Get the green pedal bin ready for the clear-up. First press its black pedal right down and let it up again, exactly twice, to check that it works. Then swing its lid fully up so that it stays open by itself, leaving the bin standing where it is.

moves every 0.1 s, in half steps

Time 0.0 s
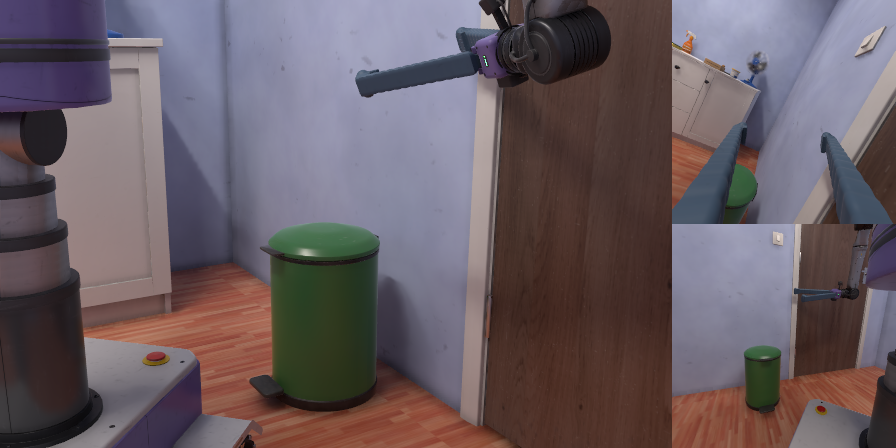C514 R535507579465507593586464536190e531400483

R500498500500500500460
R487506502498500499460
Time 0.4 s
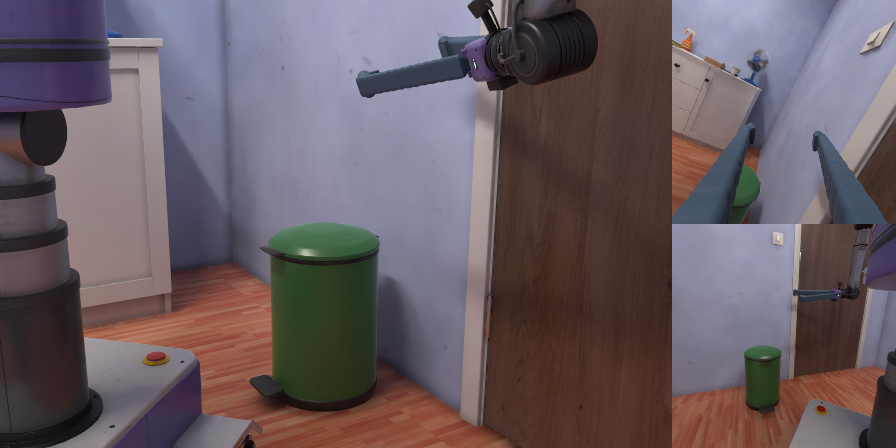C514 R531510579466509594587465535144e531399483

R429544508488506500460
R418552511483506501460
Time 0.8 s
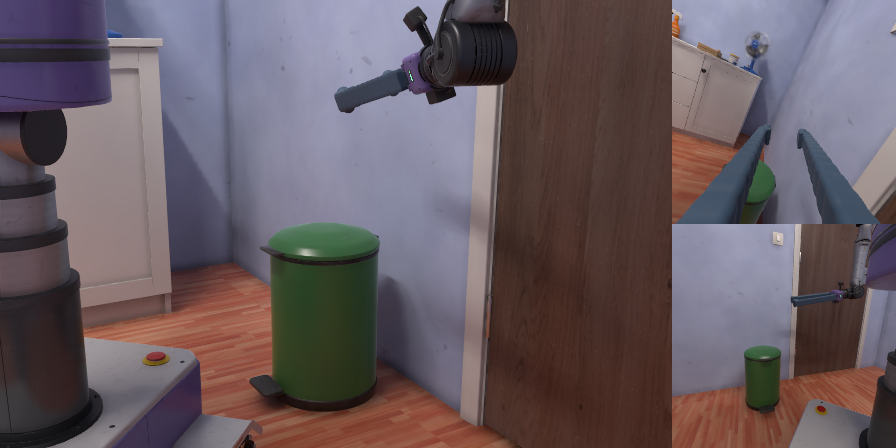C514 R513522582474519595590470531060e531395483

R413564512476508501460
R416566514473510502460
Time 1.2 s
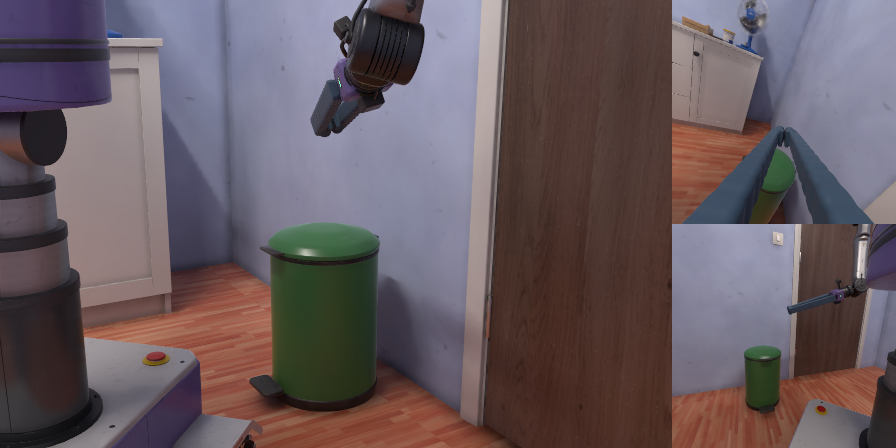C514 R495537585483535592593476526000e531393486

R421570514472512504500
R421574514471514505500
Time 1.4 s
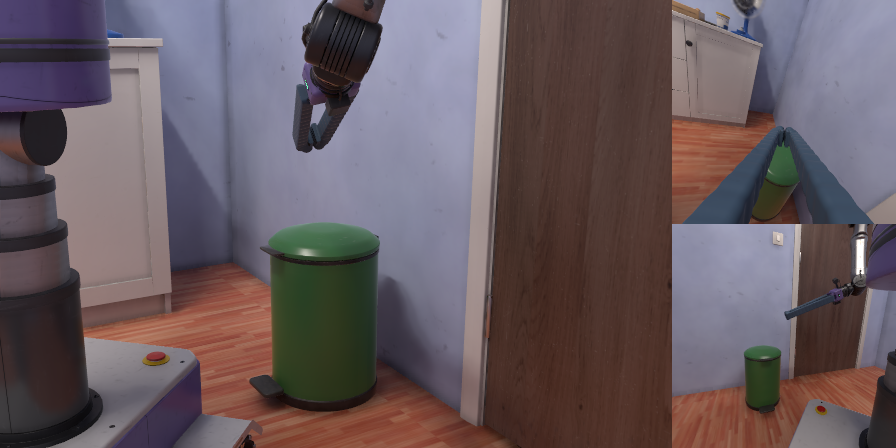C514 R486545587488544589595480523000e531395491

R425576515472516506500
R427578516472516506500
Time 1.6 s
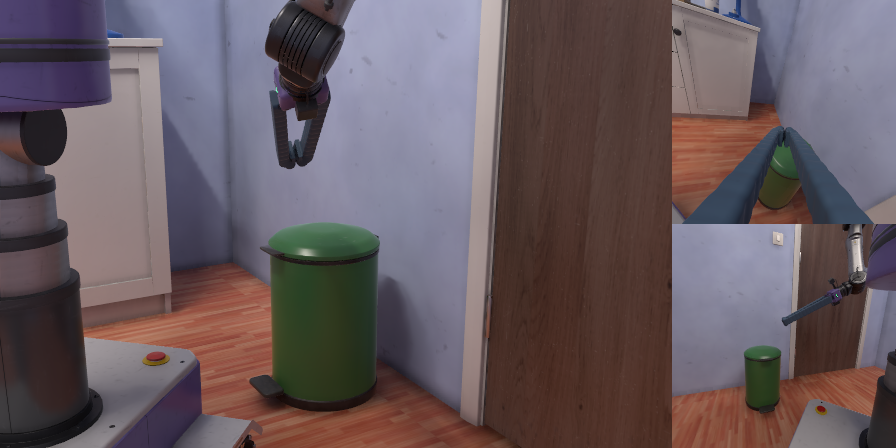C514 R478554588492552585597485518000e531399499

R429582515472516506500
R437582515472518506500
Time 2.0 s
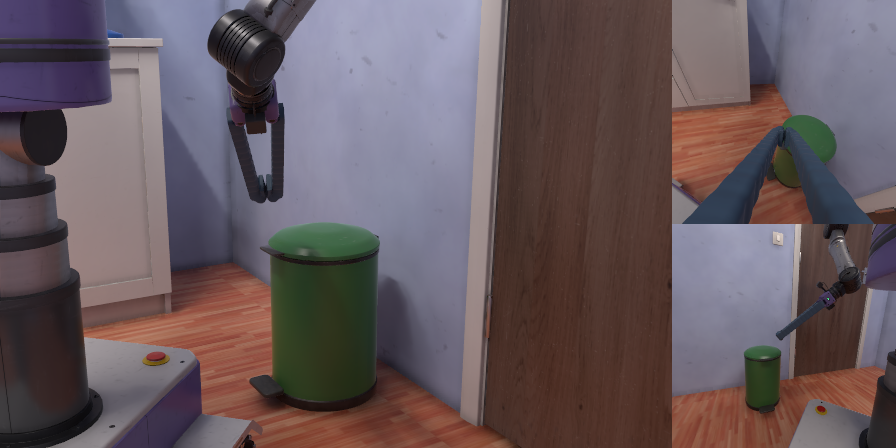C514 R464572592499567574599492508000e526411526

R459574512479516503500
R462572512481516505500
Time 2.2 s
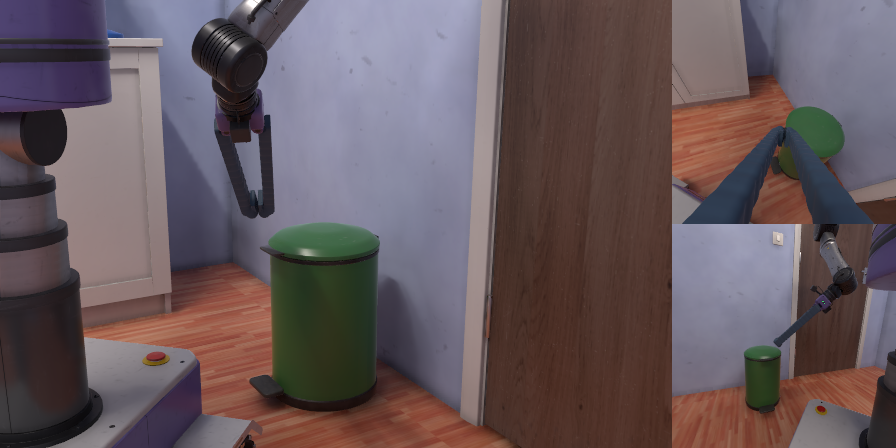C514 R460581593502572569600494503000e521417540

R464576513481516505500
R468578513482516503500
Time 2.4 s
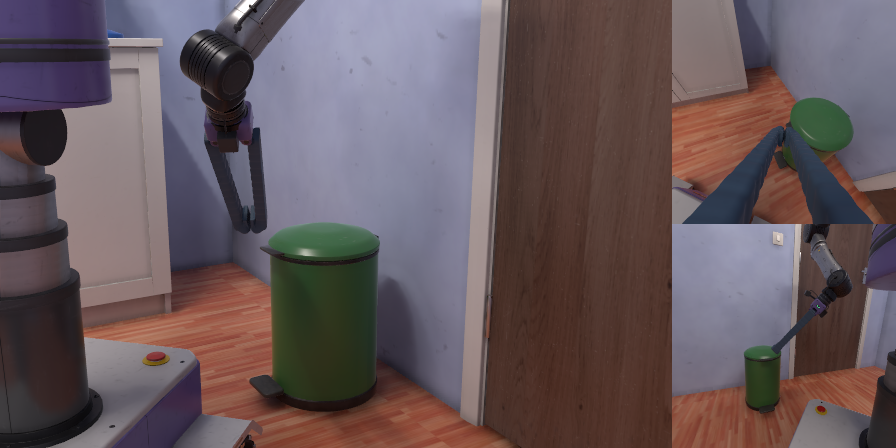C514 R456589594504576564600497498000e514422554

R470584514482516503500
R476594516481516505500
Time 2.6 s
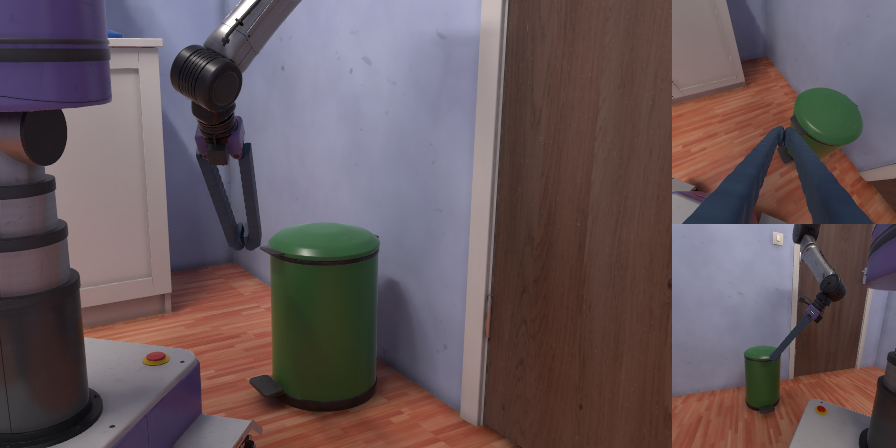C514 R453599596505580559600498493000e504427568

R482602517481514505500
R489604517483514504500
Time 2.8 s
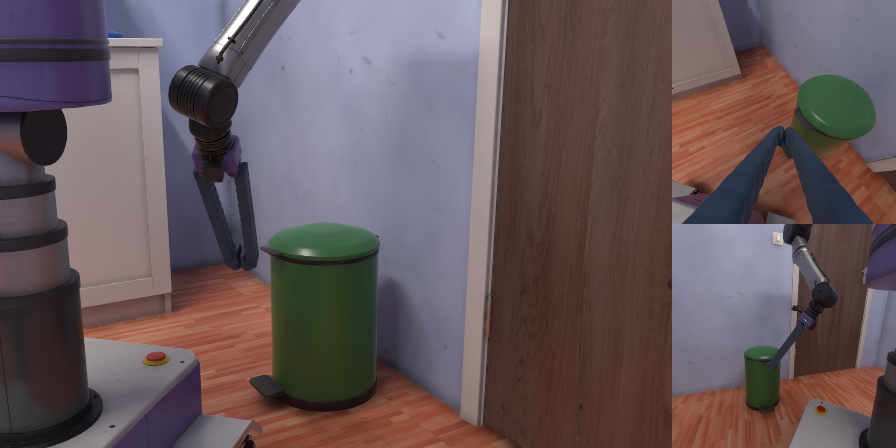C514 R452611598506584554599500488000e494432579

R499600516487512502500
R505592515491506499500
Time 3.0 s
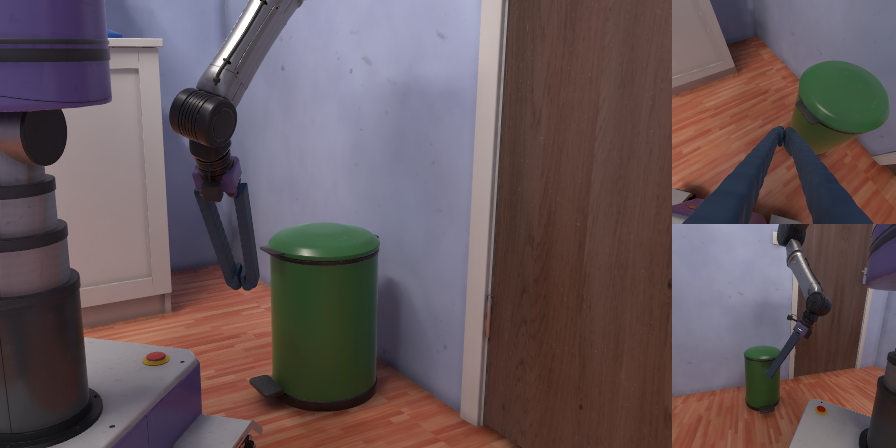C514 R452622600507586551599501485000e487438585

R509578512494502499500
R511556509
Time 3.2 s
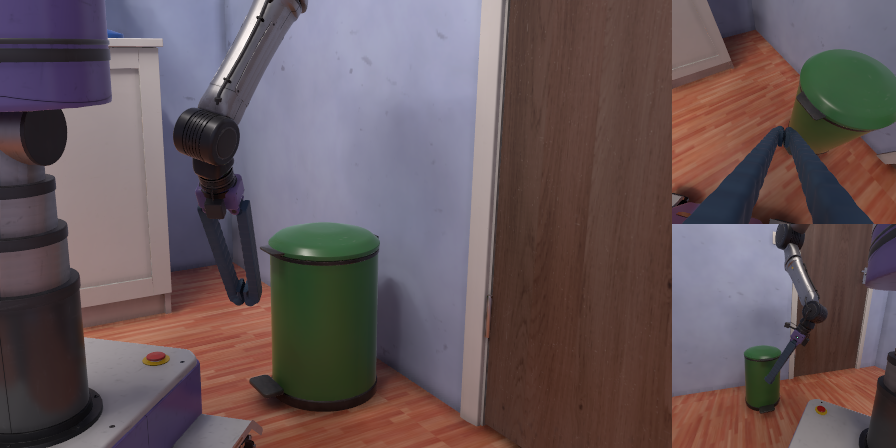C514 R453630602508586550599500484000e483444586

R509536505
R504516500
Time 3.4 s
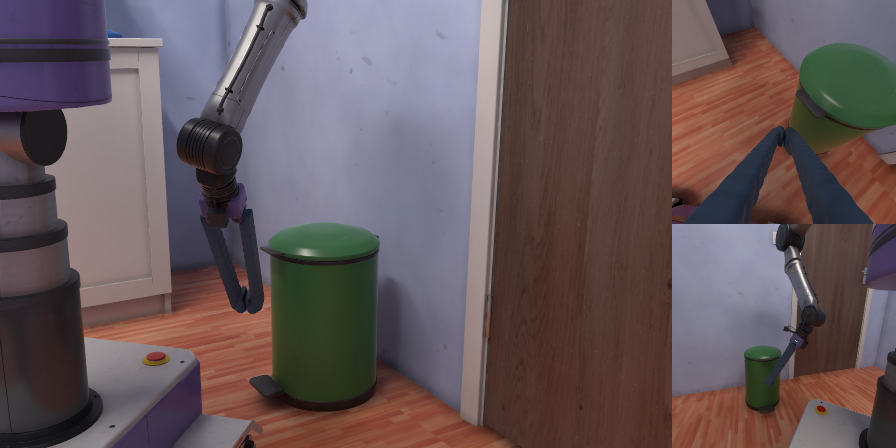C514 R454634602508586550599500484000e482447585

hold
R500496500
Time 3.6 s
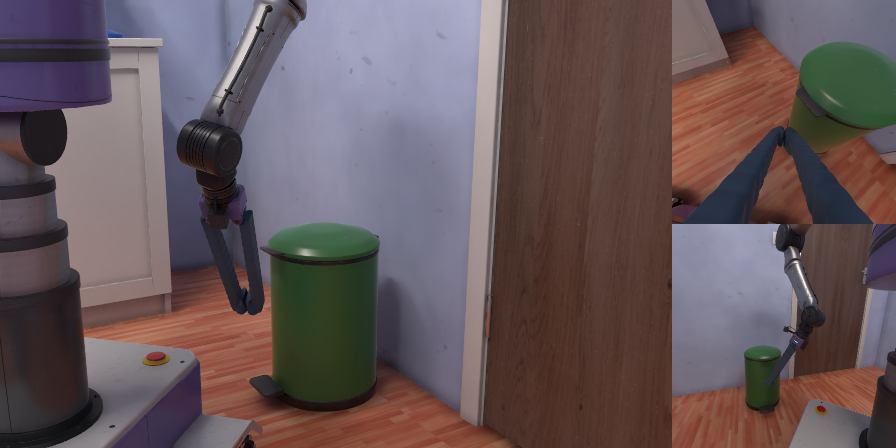C514 R454634602508587550599500484000e481447585

hold
hold
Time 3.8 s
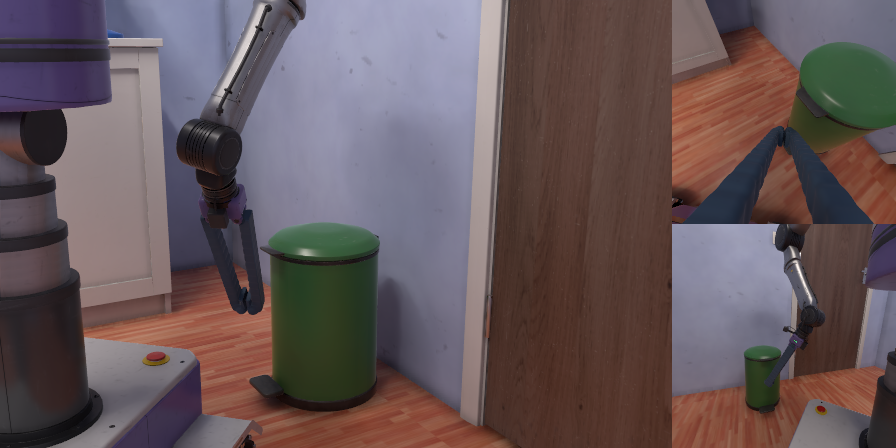C514 R454634602508587549599500484000e481447586

hold
R499494497
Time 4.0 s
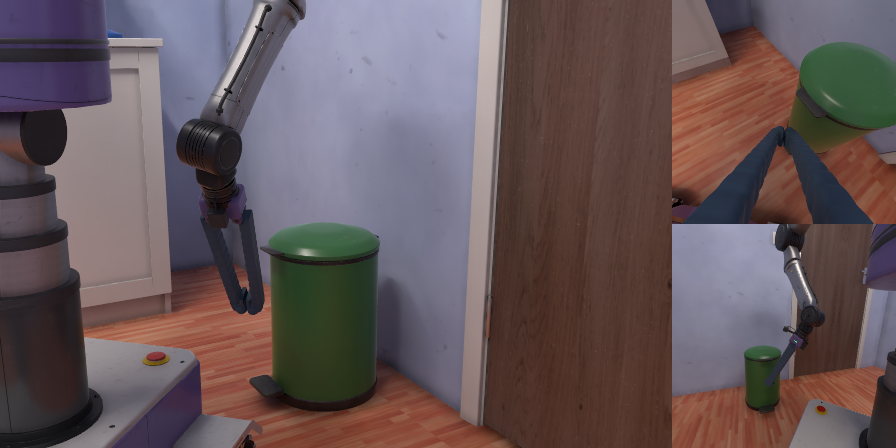C514 R454634602508587549599500484000e481447586

hold
R500496500
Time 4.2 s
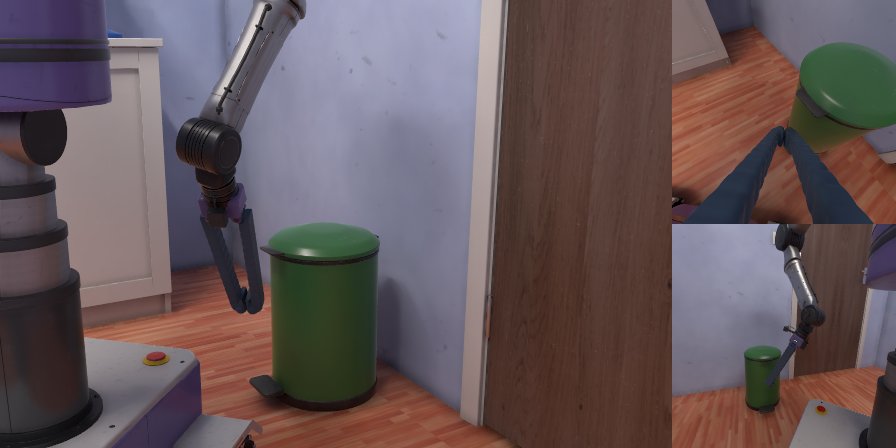C514 R454634602508587549599500484000e481447586

hold
hold
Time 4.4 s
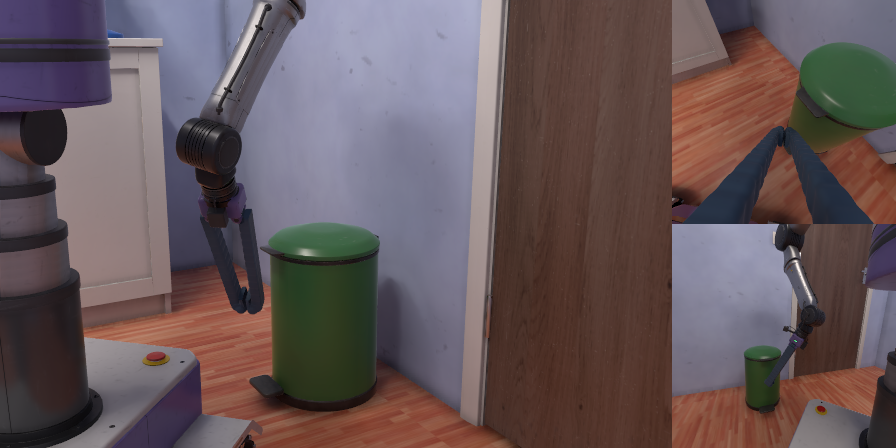C514 R454634602508587549599500484000e481447586

hold
R500502500
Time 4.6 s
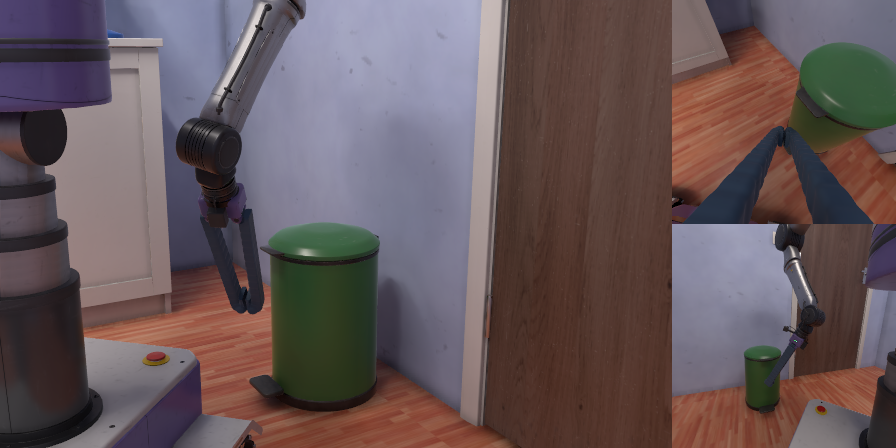C514 R454634602508587549599500484000e481447586

R500514500e500518500
R500528500e500532500
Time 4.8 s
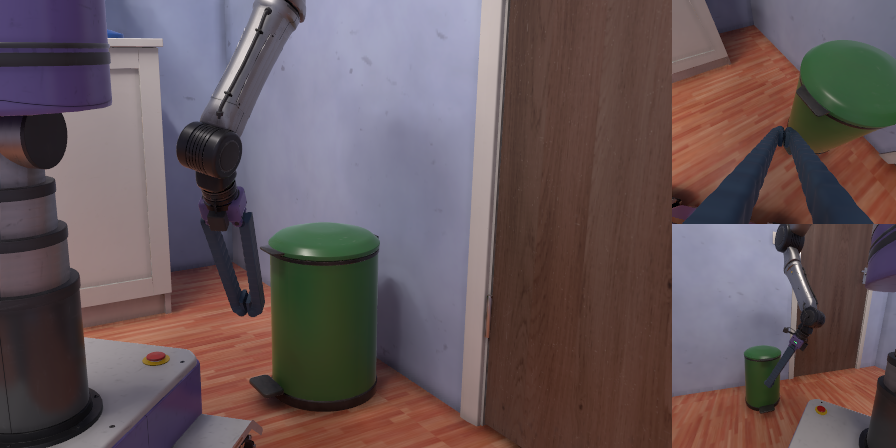C514 R454636602508587549599500484000e481448586

R499540497e501542498
R501546498e498550496
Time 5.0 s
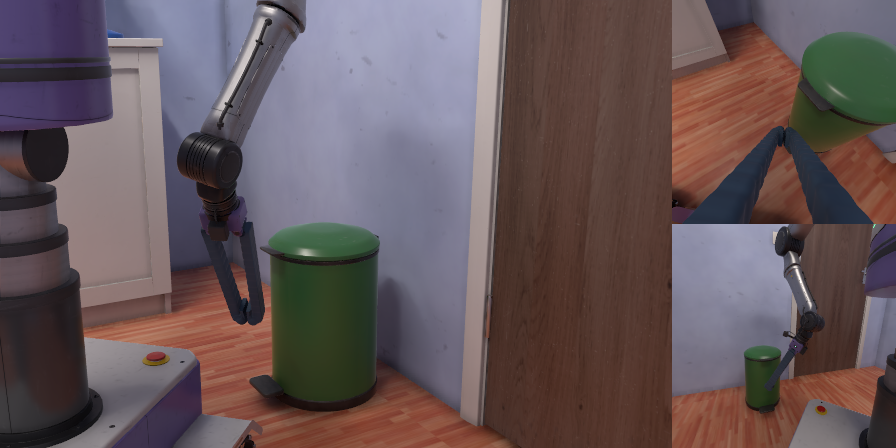C514 R454641602508587549599500484000e481453586

R498546499e497550498
R500542500e498544499
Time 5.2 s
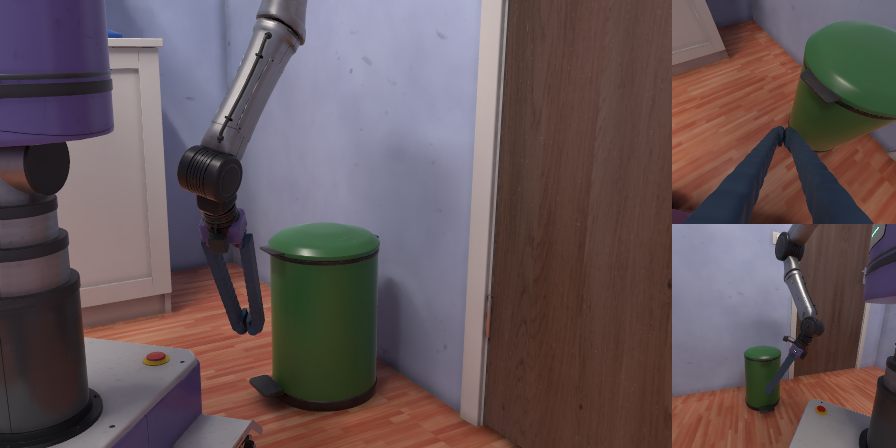C514 R454647602508587549599500484000e481458585

R502534501e499538502
R500534500e499538502
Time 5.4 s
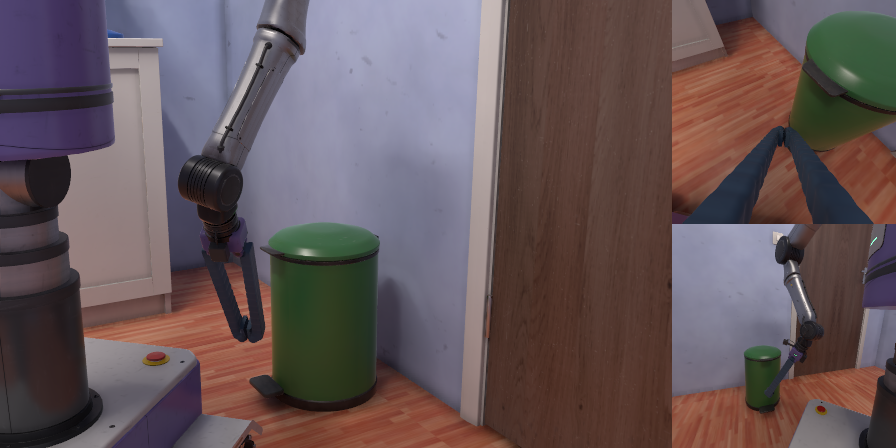C514 R454651602508587549599500484000e481463585

R500536500e499540502
R500538500e500542500
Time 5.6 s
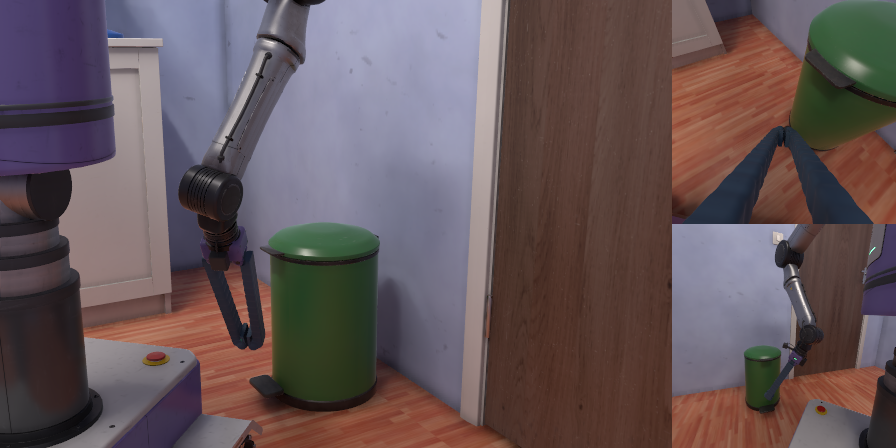C514 R454655602508587549599500484000e480467585

R500538500e500542500
R500538500e500542500
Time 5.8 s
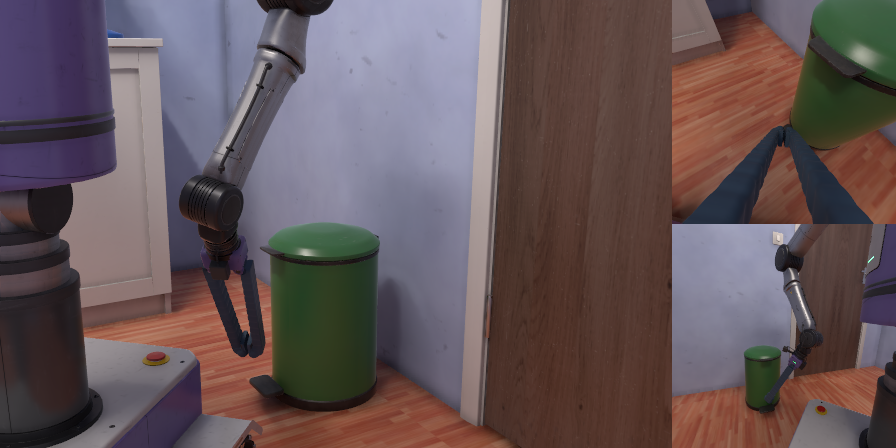C514 R454660602508587549599500484000e481471585

R500538500e500542500
R500538500e500542500
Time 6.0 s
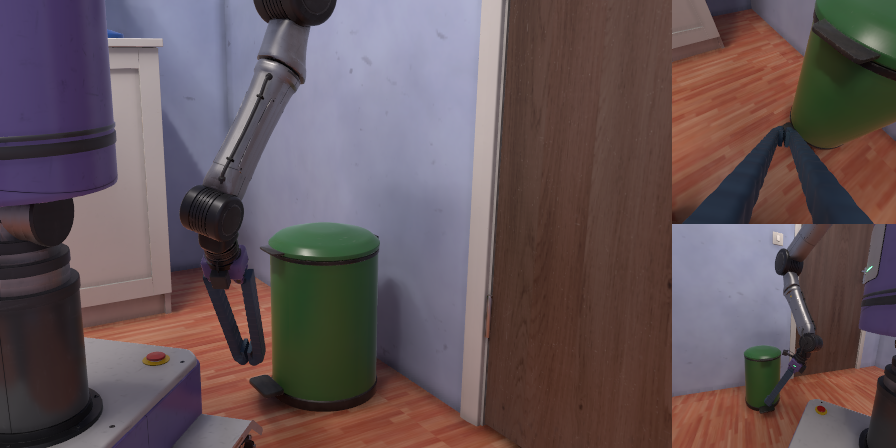C514 R454664602508587549599500484000e481476585

R500534500e502538501
R500524500e502530504
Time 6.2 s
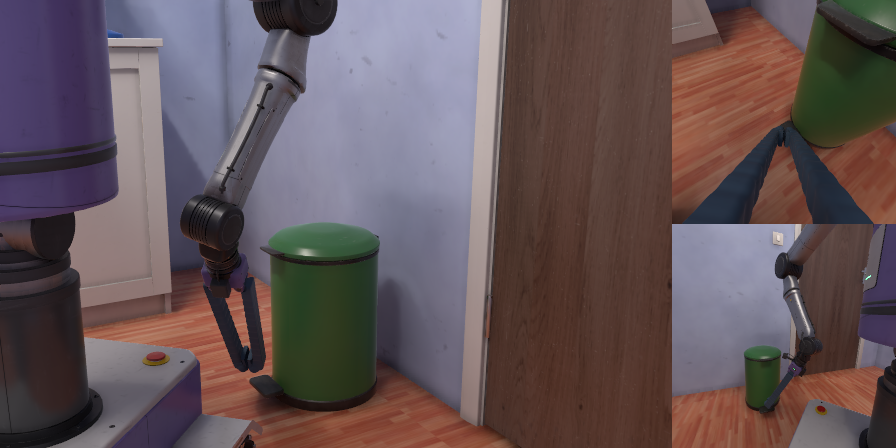C514 R454668602508587549599500484000e481480586

R500510500
hold
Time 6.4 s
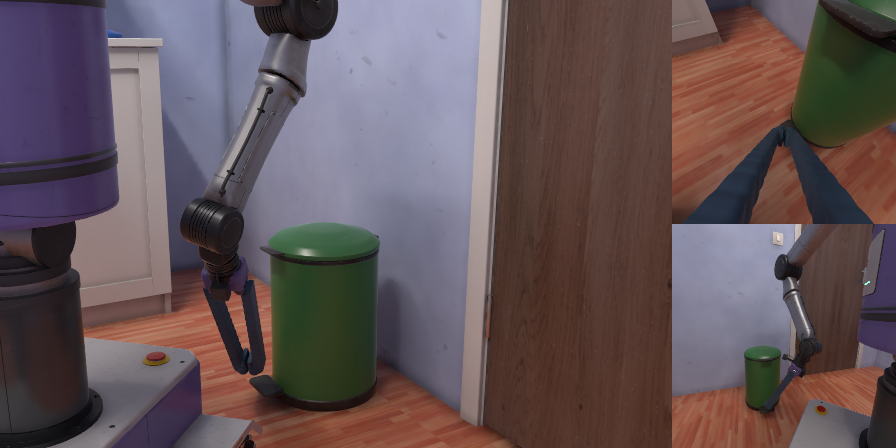C514 R454669602508587549599500484000e481482586

hold
hold
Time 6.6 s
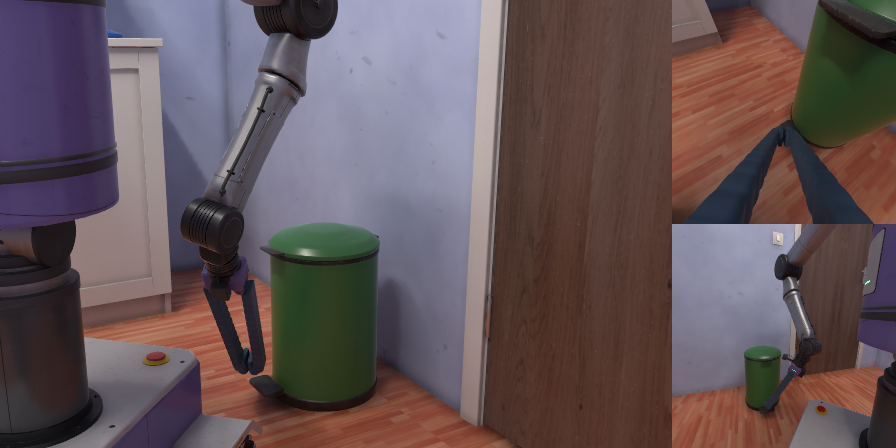C514 R454669602508587549599500484000e481482586

hold
R509504508
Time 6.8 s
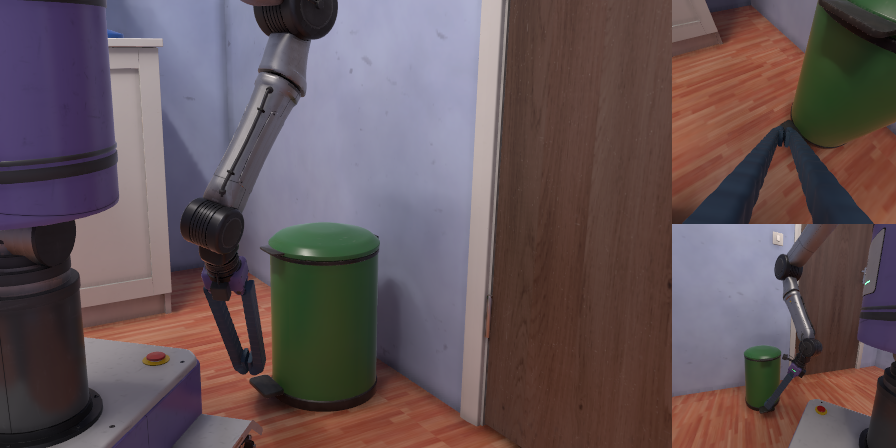C514 R454669602508587549599500484000e481482586

R517512518
R521524520
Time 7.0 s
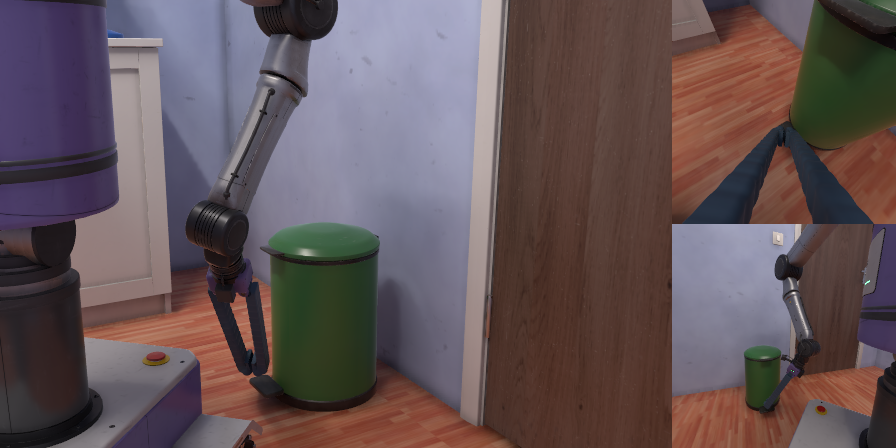C514 R456671605508587549599500484000e481482586

R519530519
R512530512
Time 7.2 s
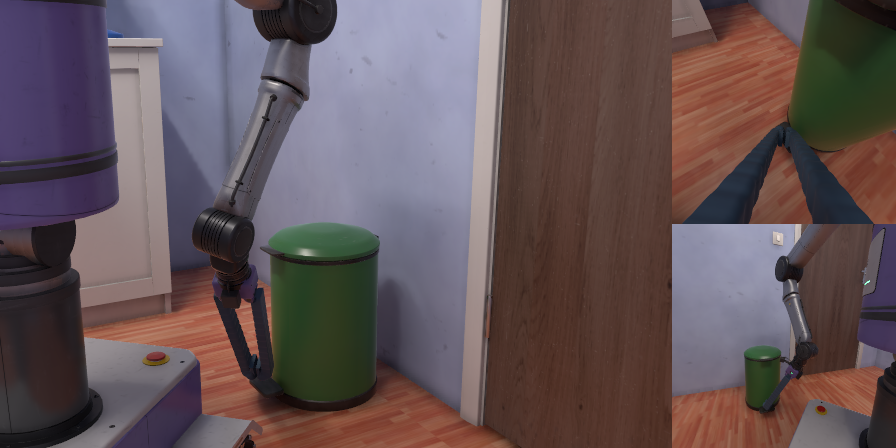C514 R458675606508587549599500484000e481484585

R504526505
R500522500
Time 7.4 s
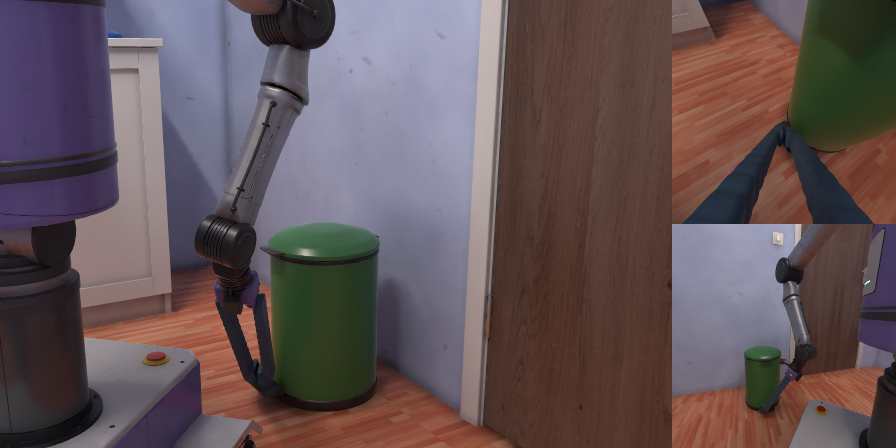C514 R458678607508587549599500484000e480486584

R500520500
R500518500
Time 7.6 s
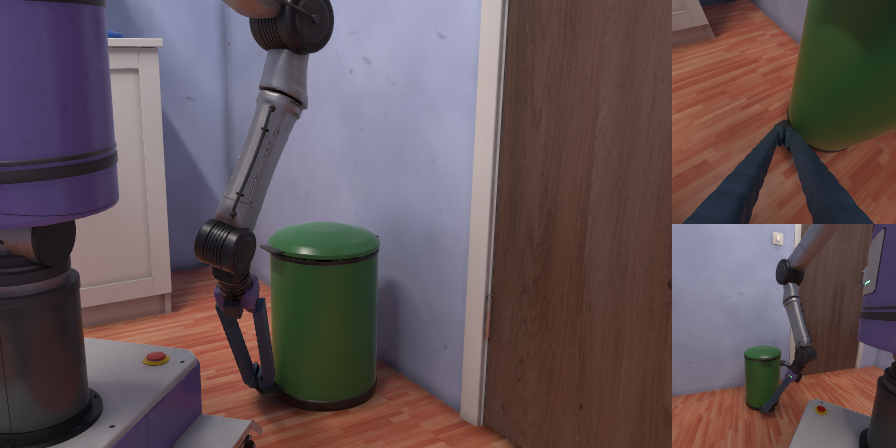C514 R458680607508587549599500484000e479488584

R500520500
R500526500
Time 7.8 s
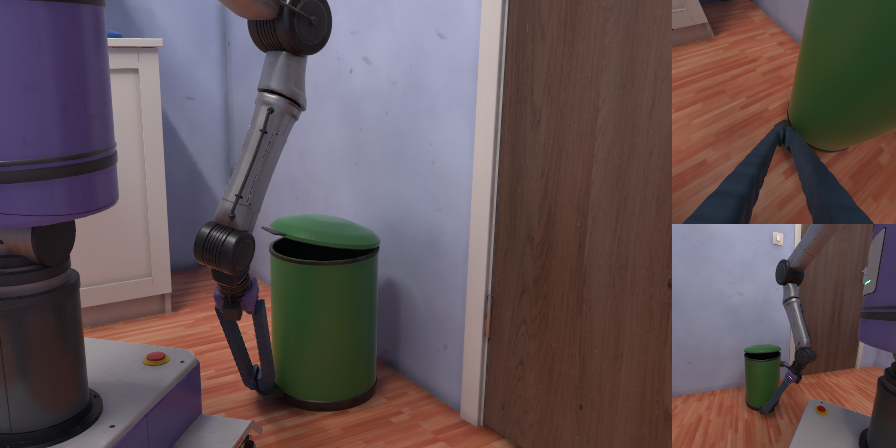C514 R458681607508587549599499484000e478489584

R500528500
R500530500
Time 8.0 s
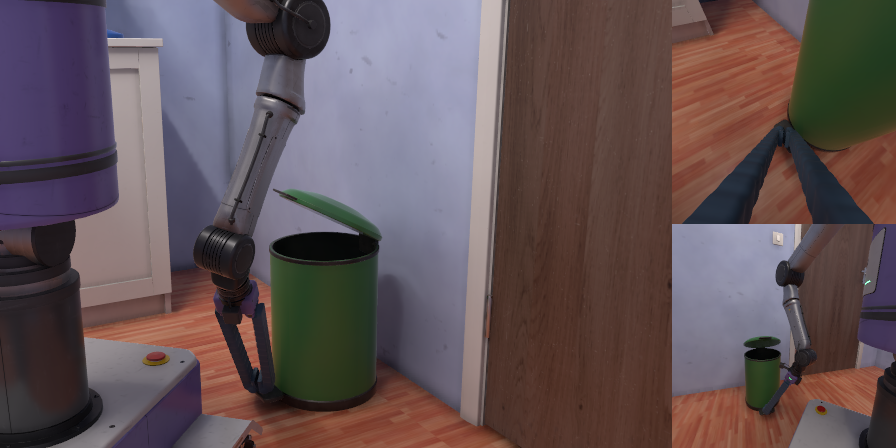C514 R458683607509587549599499484000e478491583

R500530500
R500528500
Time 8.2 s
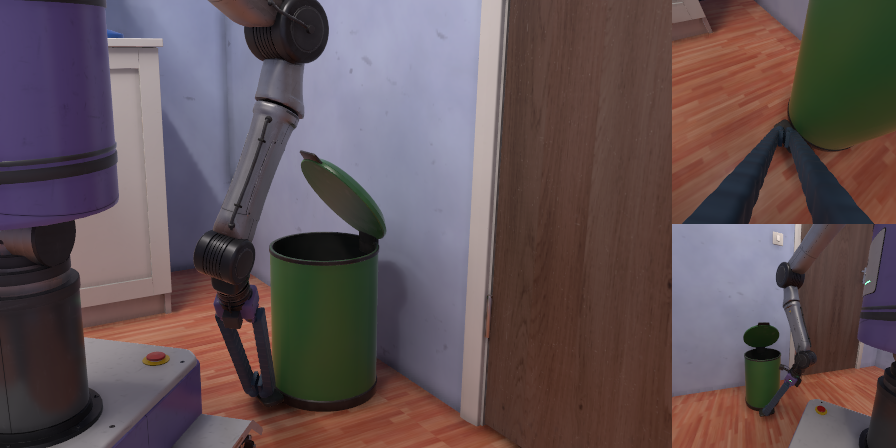C514 R458685607509587549599499484000e477493583

R500526500
hold
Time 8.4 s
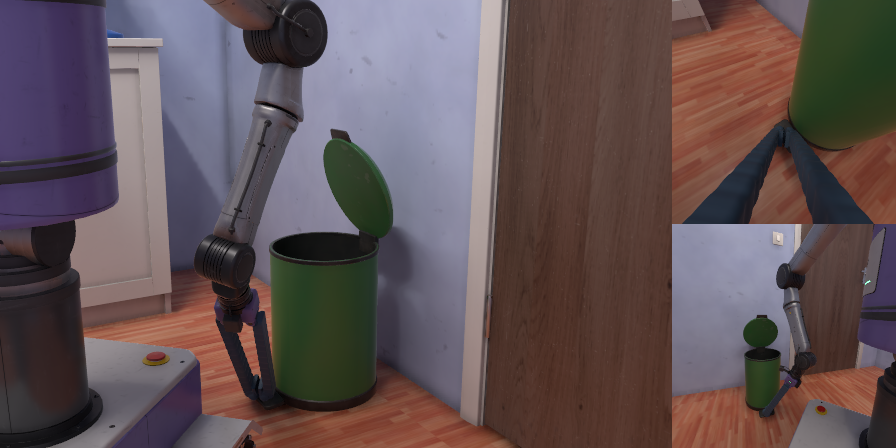C514 R459687607509587549599499484000e476494582

hold
hold
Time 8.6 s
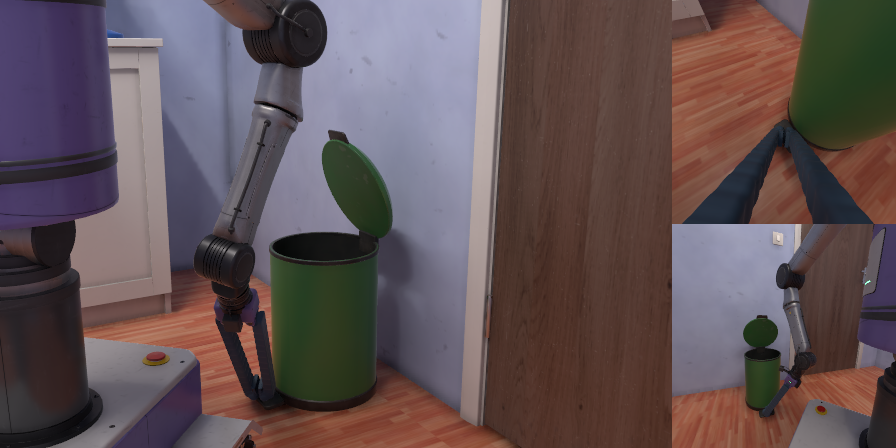C514 R459687607509587549599499484000e476494582

hold
R498502499
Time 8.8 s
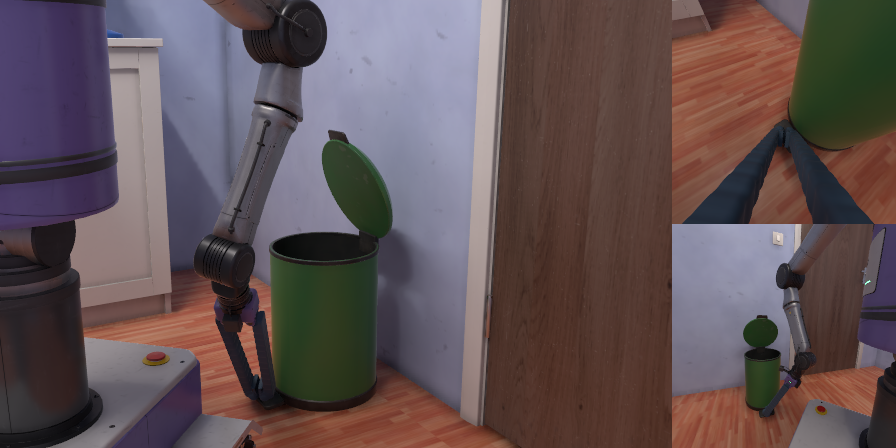C514 R459687607509587549599499484000e476494582

R498492499
R498484499
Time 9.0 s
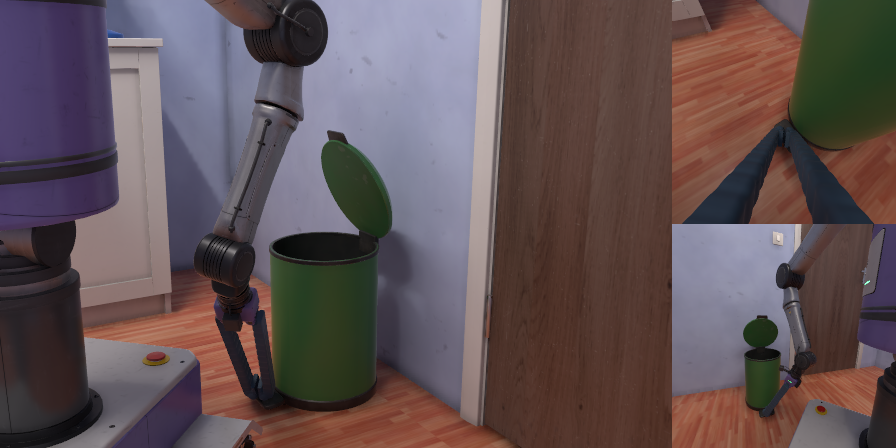C514 R458686607508587549599499484000e476494582

R500480500
R502480501
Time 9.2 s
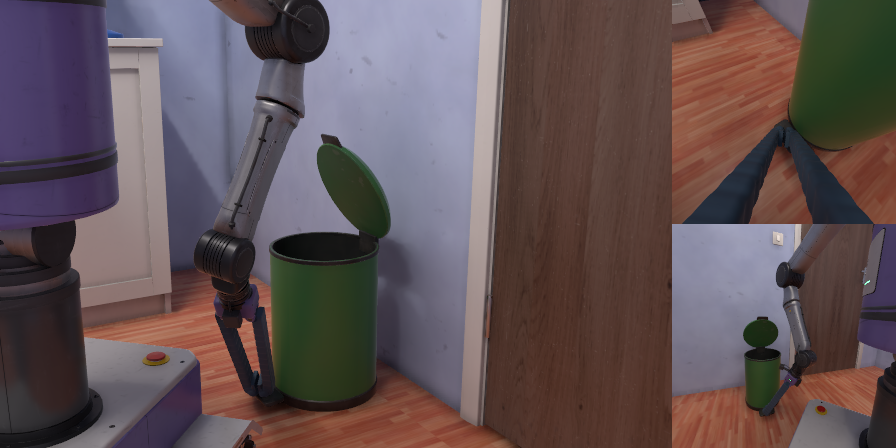C514 R458684607508587549599500484000e477492583

R502478501
R500480500
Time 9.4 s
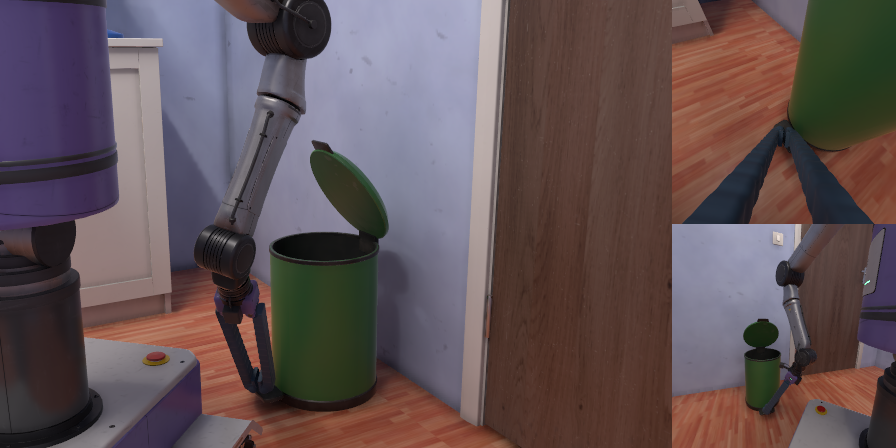C514 R459682607508587549599500484000e478490583

R500482500
R498482499
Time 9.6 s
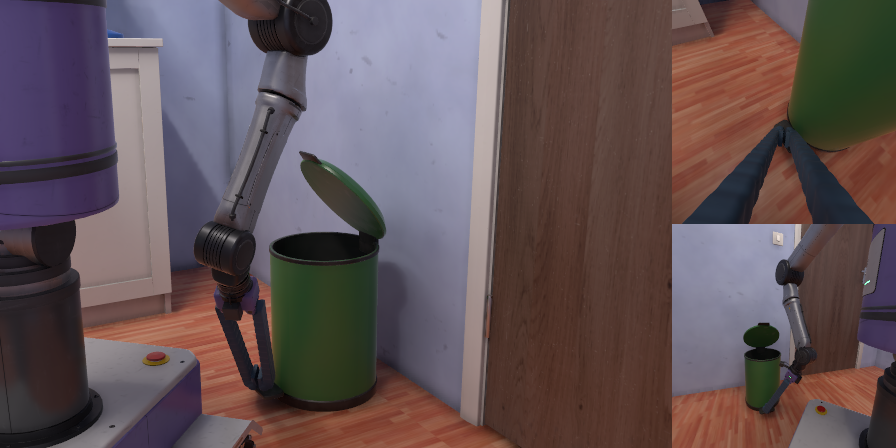C514 R458680607508587549599500484000e478489584

R500482500
R501484503
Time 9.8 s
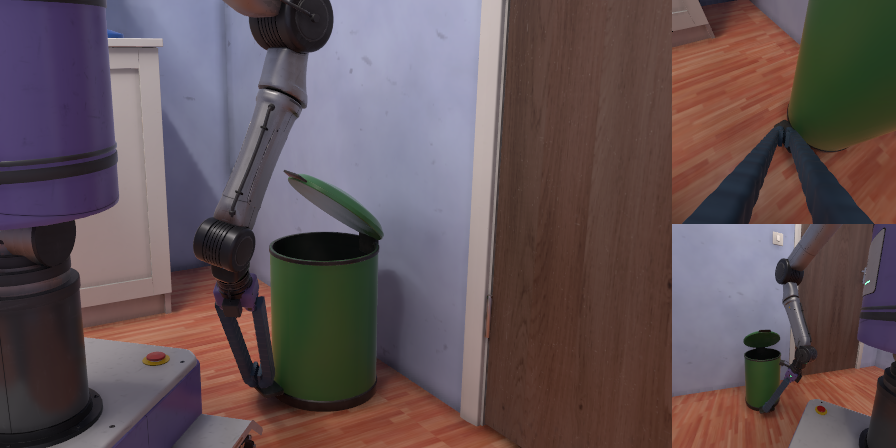C514 R458679607508587549599500484000e479488584

R501486503
R500488500
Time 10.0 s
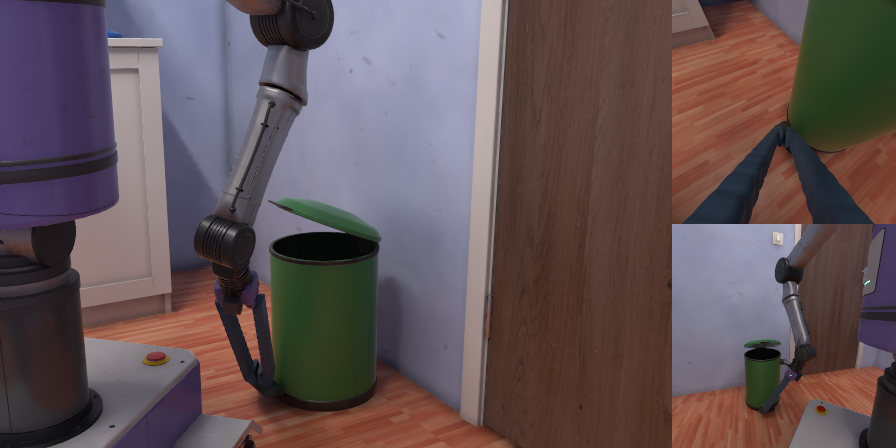C514 R458677607508587549599500484000e479486585

hold
R500502500
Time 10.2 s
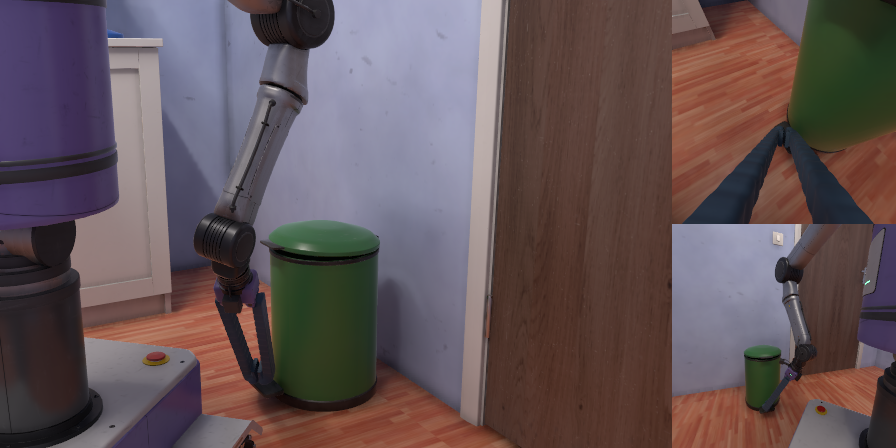C514 R458677607508587549599500484000e479486585

R500508500
R500514500
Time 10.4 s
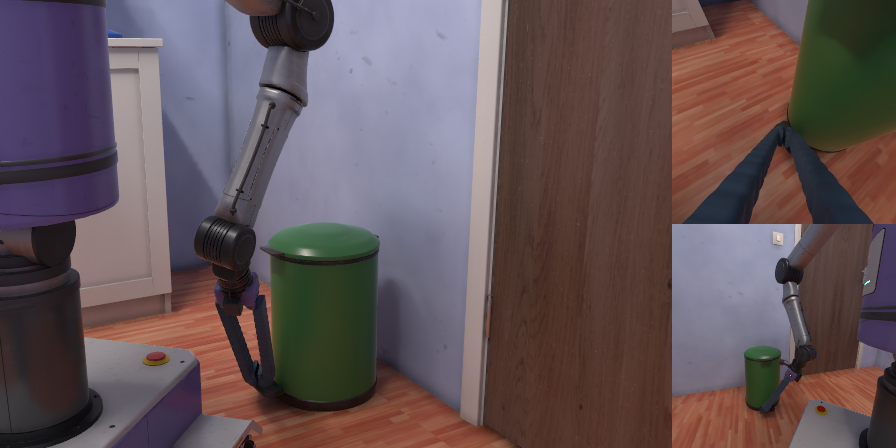C514 R459679607508587549599500484000e479487584

R500518500
R500520500
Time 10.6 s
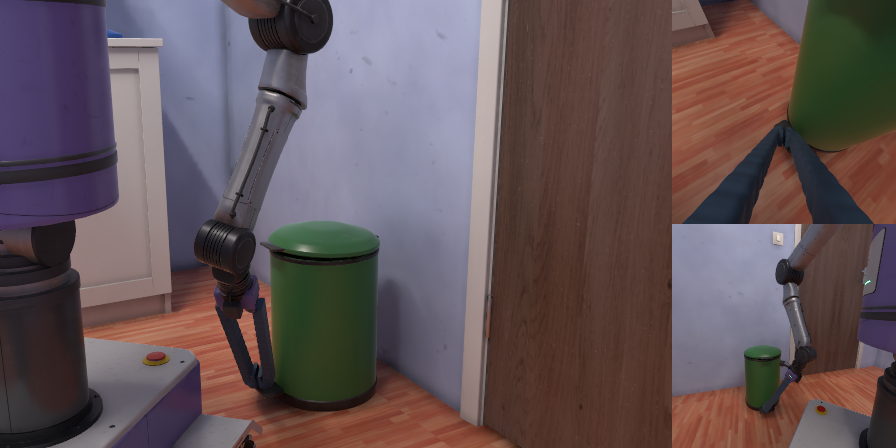C514 R458680607508587549599500484000e479488584

R500528500
R500534500
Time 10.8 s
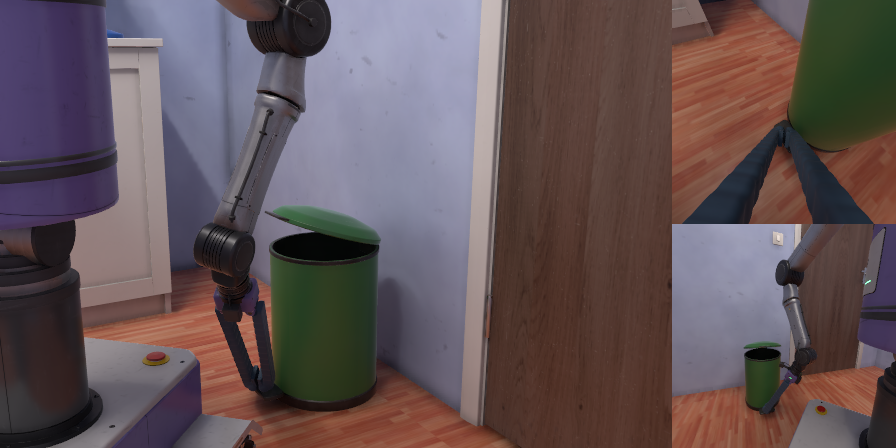C514 R458682607509587549599499484000e478490584

R500534500
R500532500
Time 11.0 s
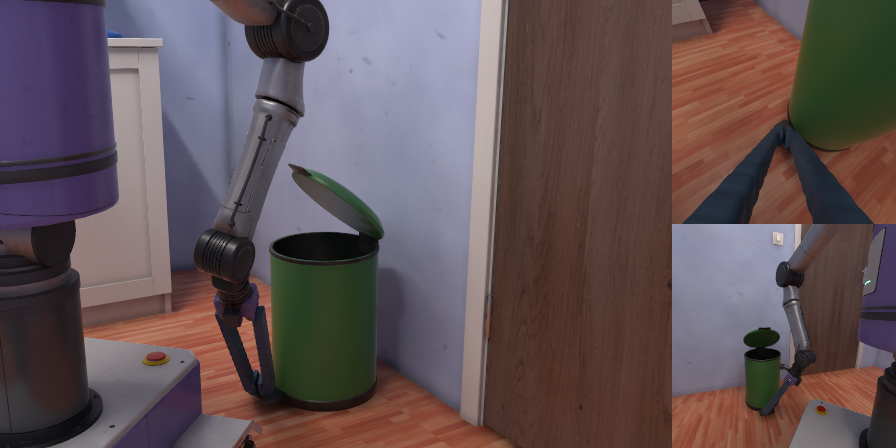C514 R458685607509587549599499484000e477492583

R500528500
R498522499
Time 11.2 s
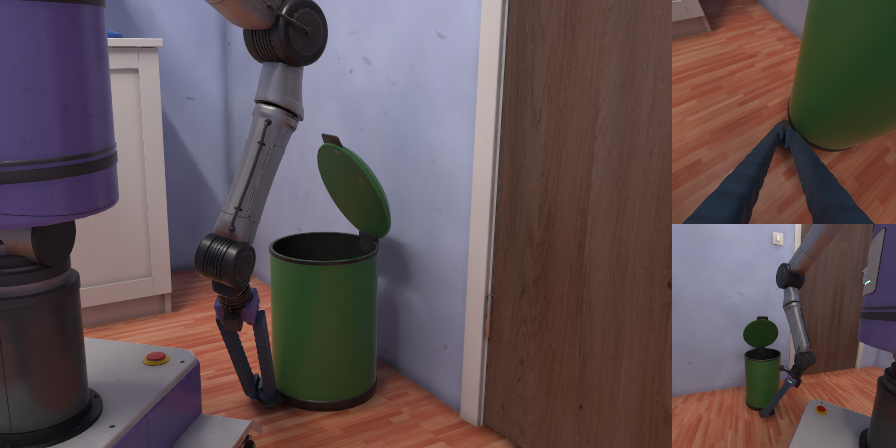C514 R459687607509587549599499484000e476494582

R498514499
R498510499
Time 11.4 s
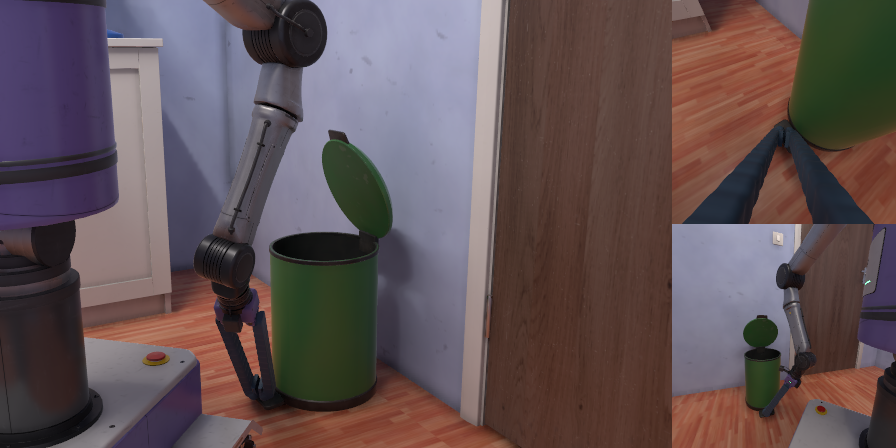C514 R459687607509587549599499484000e476494582

R498506499
R498498499
